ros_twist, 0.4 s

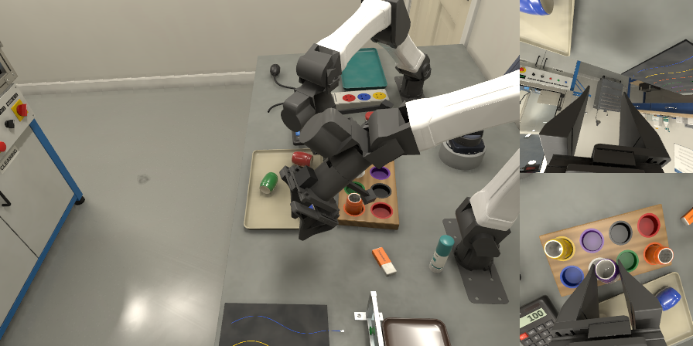R 262 81 86, -35 21 -91, 19 97 15, 35. L 405 304 116, 69 18 -70, -26 96 -1, 51. Camera 393 754 707, 12 -70 -70, -99 -7 -10

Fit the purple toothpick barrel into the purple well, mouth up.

right_twist: {linear: {x: -0.116, y: -0.009, z: -0.020}, angular: {x: -0.09, y: 0.87, z: -0.47}}
right_gripper: {position: 0.025}
left_twist: {linear: {x: 0.000, y: 0.000, z: 0.000}, angular: {x: 0.00, y: 0.00, z: 0.00}}
left_gripper: {position: 0.051}
